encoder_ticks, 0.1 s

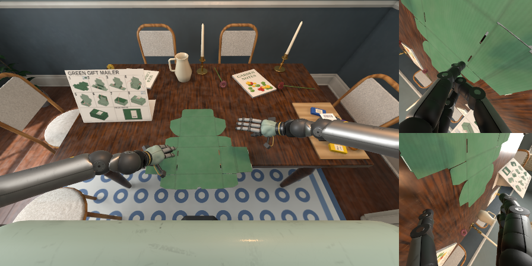R joints 75 64 -114 93 -7 19 40, 581 -244 874, 40 69 -60, -5 67 74, 126, tips 0 -74 146, 23 71 148, 0 77 147, -23 72 148. L joints 32 64 -72 127 -19 -40 45, 458 151 854, 54 -36 -76, -30 76 -58, 0, tips 0 -25 136, 23 -9 155, 0 -32 156, -23 -9 156. Torso joints 779. Base. Head 0 55. Camera 126 0 1498, 57 0 -82, 0 -100 0
2905,2780,750,3112,1968,2267,2502,126,0,-74,146,23,71,148,0,77,147,-23,72,148,2414,2775,1224,3490,1836,1589,2562,0,0,-25,136,23,-9,155,0,-32,156,-23,-9,156,779,0,0,2048,2049,2674

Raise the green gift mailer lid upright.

2903,2779,751,3109,1970,2270,2503,126,0,-77,145,23,73,147,0,75,147,-23,72,147,2411,2774,1223,3492,1843,1587,2560,0,0,-32,131,23,-9,155,0,-19,154,-23,-9,156,779,0,0,2048,2049,2673
